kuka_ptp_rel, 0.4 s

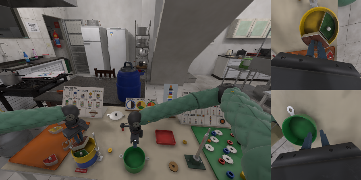R joints 89 43 -110 126 -103 74 12, 577 -116 89, 0 0 -100, 95 -30 0, 28. L joints 94 54 -107 123 84 -77 116, 633 221 148, 0 0 -100, -73 69 0, 12. Torso joints 696. Base. Camera 153 -19 705, 87 -20 -46, -22 -98 0

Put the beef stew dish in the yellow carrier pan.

R: PTP_REL {A1 -0.01, A2 0.00, A3 -0.02, A4 0.03, A5 -0.06, A6 -0.01, A7 0.04}
L: PTP_REL {A1 -1.84, A2 -0.63, A3 -1.80, A4 -0.91, A5 -2.57, A6 2.32, A7 0.35}
L: GRIP(0.0)
